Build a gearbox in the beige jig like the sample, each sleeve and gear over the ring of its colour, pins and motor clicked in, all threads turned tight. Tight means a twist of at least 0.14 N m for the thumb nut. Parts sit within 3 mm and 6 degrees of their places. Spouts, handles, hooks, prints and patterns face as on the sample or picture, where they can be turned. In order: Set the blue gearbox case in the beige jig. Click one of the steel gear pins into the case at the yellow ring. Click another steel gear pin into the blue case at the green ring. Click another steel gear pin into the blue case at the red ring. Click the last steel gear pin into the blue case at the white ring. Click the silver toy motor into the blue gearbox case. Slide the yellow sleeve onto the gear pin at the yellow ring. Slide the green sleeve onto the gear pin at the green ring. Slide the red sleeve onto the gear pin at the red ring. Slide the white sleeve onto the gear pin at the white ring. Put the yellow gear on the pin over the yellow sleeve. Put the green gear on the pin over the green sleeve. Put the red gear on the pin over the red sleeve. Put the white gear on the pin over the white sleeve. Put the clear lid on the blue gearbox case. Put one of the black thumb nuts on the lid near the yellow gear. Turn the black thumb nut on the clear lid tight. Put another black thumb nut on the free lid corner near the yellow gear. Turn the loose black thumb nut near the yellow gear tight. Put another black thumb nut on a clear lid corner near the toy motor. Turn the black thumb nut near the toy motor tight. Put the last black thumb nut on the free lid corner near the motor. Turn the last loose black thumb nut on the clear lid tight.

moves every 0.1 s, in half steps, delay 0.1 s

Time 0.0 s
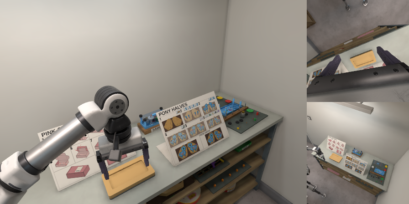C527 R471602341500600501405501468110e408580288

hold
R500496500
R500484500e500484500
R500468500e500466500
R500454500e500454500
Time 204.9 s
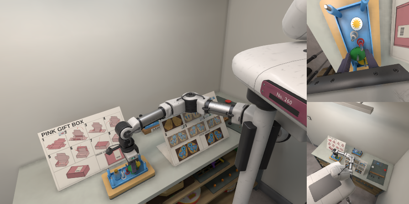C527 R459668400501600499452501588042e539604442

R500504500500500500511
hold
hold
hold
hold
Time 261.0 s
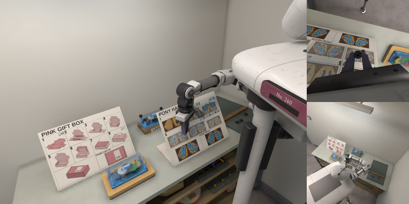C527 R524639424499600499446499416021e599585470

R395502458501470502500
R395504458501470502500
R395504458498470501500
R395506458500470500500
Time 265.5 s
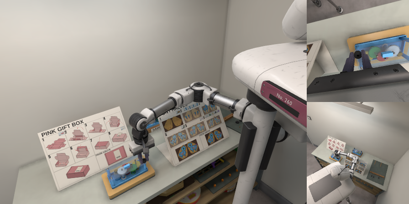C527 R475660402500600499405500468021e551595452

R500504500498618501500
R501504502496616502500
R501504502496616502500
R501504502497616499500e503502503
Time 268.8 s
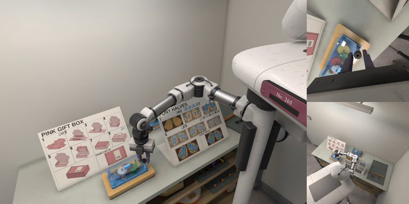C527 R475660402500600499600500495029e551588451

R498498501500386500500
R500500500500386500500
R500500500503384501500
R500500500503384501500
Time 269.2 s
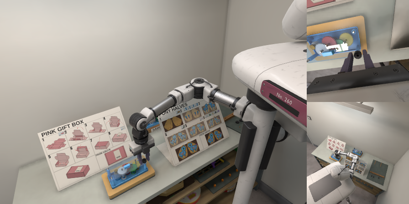C527 R475660403500600498572501569029e551590452

R499500498503386501500
R499500498501386502500e502518504
R500500500500386500500
R501500502502386499500
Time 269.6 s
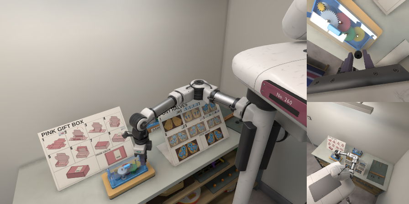C527 R475660402500600498498502600029e551593452

R500500500503384501500
R499500498501384502500
R500500500500386500500
R500500500502386499500
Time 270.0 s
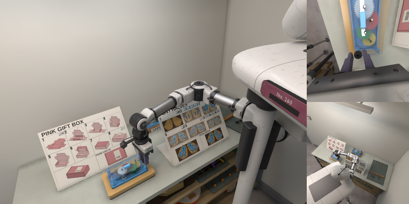C527 R475660402500600498425501567029e551594452

R500500500503386501500
R500498500503384501500
R500498500501384502500
R500500500500386500500
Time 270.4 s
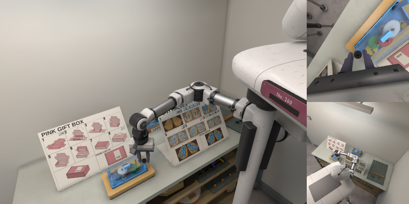C527 R475660402499600499400499490029e551595452

R500500500502386499500e497512499
R500500500503386501500
R500500500503386501500
R500500500503386501500
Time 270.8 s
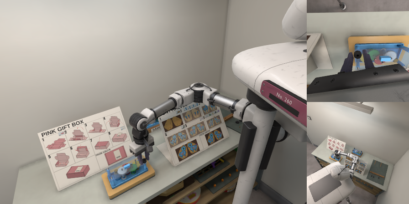C527 R475660402499600499439498421029e551597453

R500500500502384499500
R500500500502384499500
R500500500502386499500
R500500500500410500500
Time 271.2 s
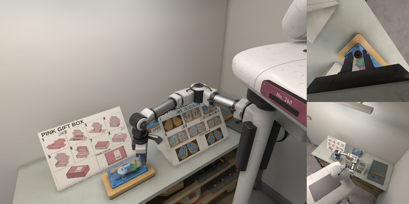C527 R475660402500600499517499401029e551597452

R500500500500454500500
hold
hold
R500500500500500500471
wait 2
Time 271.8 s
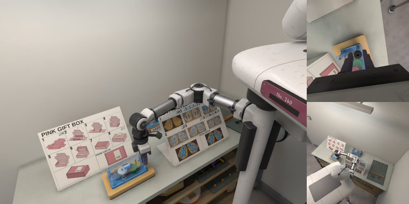C527 R475660402500600498537499407029e551597452

hold
hold
hold
hold
hold
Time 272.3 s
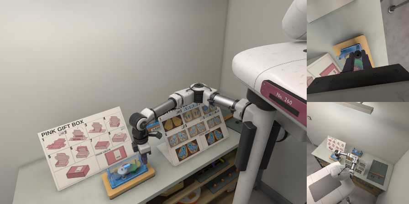C527 R475660402500600498537499407022e551597452

R500500500500508500500
R500500500500546500500
R500500500500586500500
R500500500498608501500e500502500
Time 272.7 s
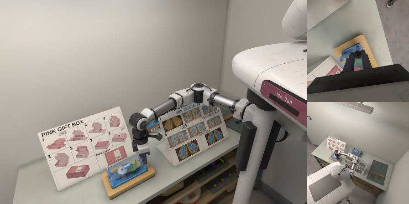C527 R475660402500600499506499400021e551596452

R500500500498614501500
R500500500497616499500
R500500500496616500500
R500500500496614502500
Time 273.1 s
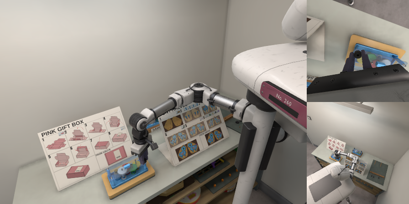C527 R475660402500600499431499427021e551596452

R500500500498614501500
R500500500498614501500
R500500500498616501500
R500500500498616501500
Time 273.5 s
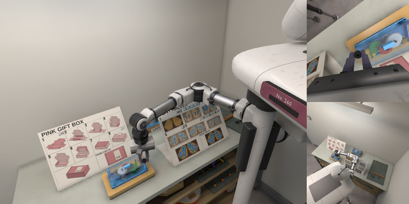C527 R475660402500600499400500501021e551595452

R500500500498614501500
R500500500498614501500
R500500500498614501500e503502503
R500500500497616499500
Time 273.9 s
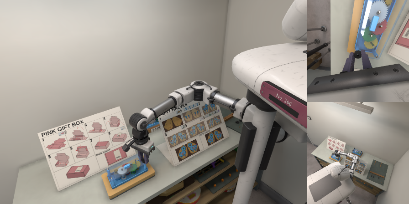C527 R475660402499600499432500574021e551594452

R500500500497616499500
R500502500497614499500
R500502500498614501500
R500502500498614501500
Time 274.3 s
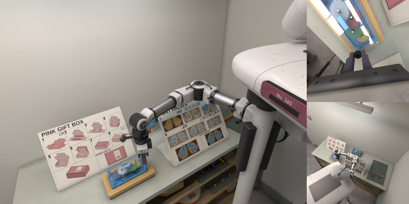C527 R475660402500600499508501600021e551593452

R500500500497616499500
R500502500497616499500
R500502500498614501500
R500502500498614501500
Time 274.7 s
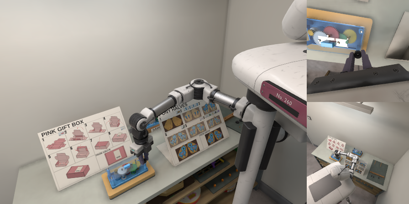C527 R475660402500600499578501562021e551590451

R500502500498614501500
R500502500498616501500
R500502500498616501500
R500502500498614501500
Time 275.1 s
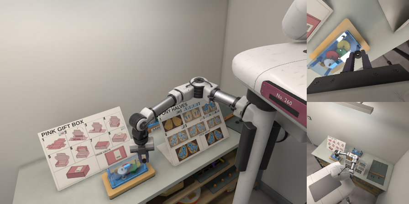C527 R475660402500600499599500484021e551588451

R500502500498606501500
R500502500498570501500
hold
hold
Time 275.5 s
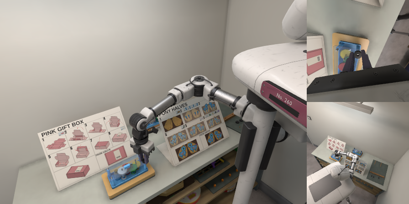C527 R475660402499600499578500438021e551586451

hold
R500502500498500501510
R500502500498500501508
hold
hold
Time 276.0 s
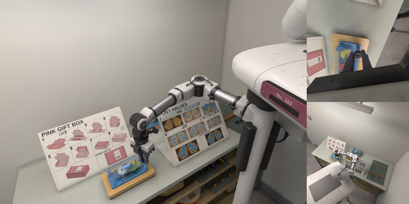C527 R475660402499600498578500438031e551586451

R500500500
hold
R500498500500476500500
R500500500502432499500
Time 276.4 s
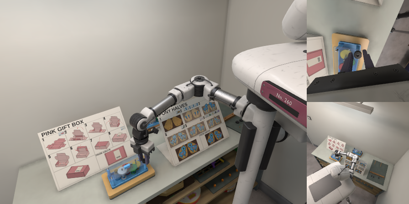C527 R475660402499600498582500443029e551587451

R500500500502398499500
R500500500503386501500
R500500500501386502500
R500500500501386502500
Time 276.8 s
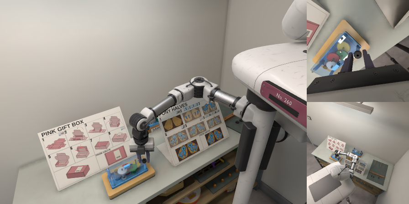C527 R475660402499600499599501515029e551589451

R500500500503386501500
R500500500503384501500
R500500500502384499500
R498500501502386499500e498514501
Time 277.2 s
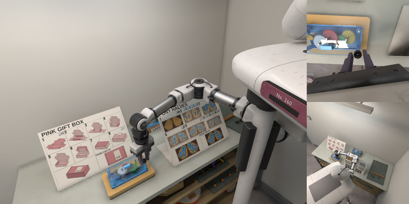C527 R475660402500600499556501583029e551591452

R500500500501386502500
R500500500501386502500
R500500500503384501500
R499500498503384501500
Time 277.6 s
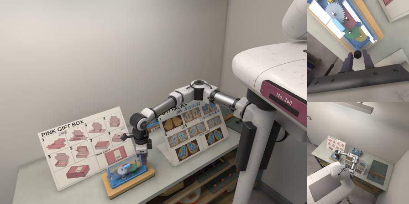C527 R475660402499600499477501597029e551593452

R500500500502386499500
R500500500502386499500
R500500500500386500500
R500500500501384502500e501512502
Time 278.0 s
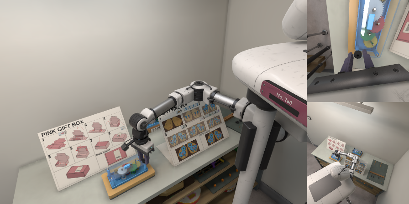C527 R475660402500600499413500550029e551594452

R500500500503384501500
R500500500503386501500
R500500500502386499500
R500500500502386499500
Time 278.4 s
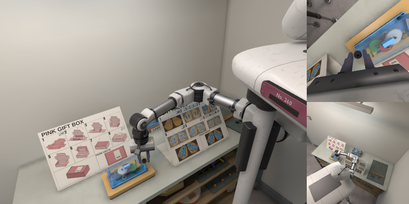C527 R475660402499600499405499470029e551596452

R500500500500384500500
R500500500500386500500
R500500500503386501500
R500500500503386501500e497510499
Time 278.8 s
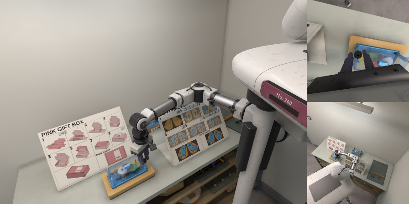C527 R475660402499600498457498410029e551596452

R500500500503384501500
R500500500502384499500
R500500500500410500500
R500500500500454500500
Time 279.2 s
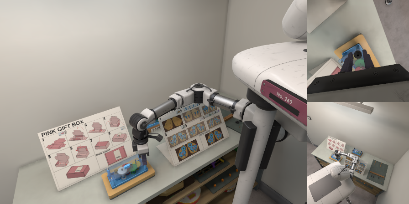C527 R475660402500600498532499405029e551598453

hold
hold
R500500500500500500471
hold
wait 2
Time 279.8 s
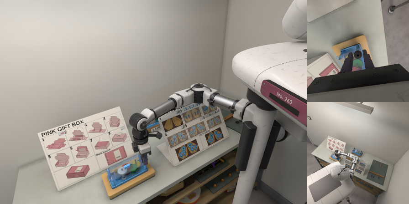C527 R475660402500600498537499407029e551598453

hold
hold
R500500500500508500500
R500500500500546500500
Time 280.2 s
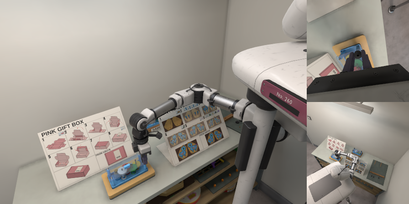C527 R475660402500600498537499407021e551598453

R500500500500588500500
R500500500497610499500
R500500500497614499500
R500500500497614499500
